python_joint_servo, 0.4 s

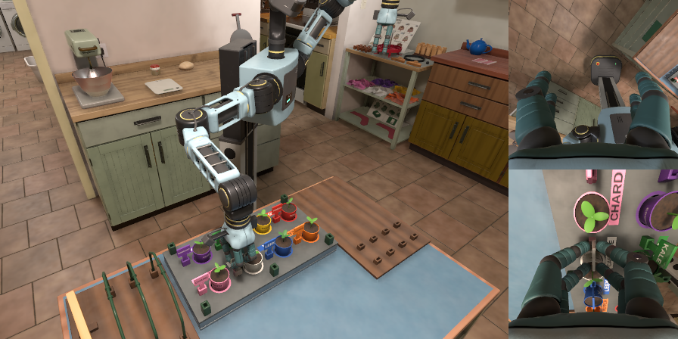R joints 96 119 -98 82 -93 88 -1, 189 -690 101, -2 1 -100, -82 58 3, 8, tips 19 -12 131, 19 12 131, -19 12 131, -19 -12 130. L joints 158 30 -127 81 -37 105 -51, 415 185 464, 0 0 -100, 0 -100 0, 112, tips 19 66 131, 19 -66 131, -19 -66 131, -19 66 131. Torso joints 690. Base. Camera 422 -1180 753, -30 77 -57, 93 37 1
right.servo_j([1.679, 2.070, -1.719, 1.437, -1.622, 1.535, -0.010])
right.gripper.move(0.008)
right.move_thumb(0.019, -0.012, 0.131)
right.move_index(0.019, 0.012, 0.131)
right.move_middle(-0.019, 0.012, 0.131)
right.move_ring(-0.019, -0.012, 0.130)
left.servo_j([2.758, 0.522, -2.222, 1.412, -0.641, 1.841, -0.896])
left.gripper.move(0.112)
left.move_thumb(0.019, 0.066, 0.131)
left.move_index(0.019, -0.066, 0.131)
left.move_middle(-0.019, -0.066, 0.131)
left.move_ring(-0.019, 0.066, 0.131)
torso.move(0.690)
base.move(0.000, 0.000, 0.000)

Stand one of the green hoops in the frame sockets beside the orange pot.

right.servo_j([1.669, 2.065, -1.553, 1.439, -1.638, 1.692, -0.013])
right.gripper.move(0.027)
right.move_thumb(0.019, -0.022, 0.131)
right.move_index(0.019, 0.023, 0.131)
right.move_middle(-0.019, 0.022, 0.131)
right.move_ring(-0.019, -0.022, 0.130)
left.servo_j([2.759, 0.520, -2.222, 1.406, -0.641, 1.845, -0.898])
torso.move(0.688)
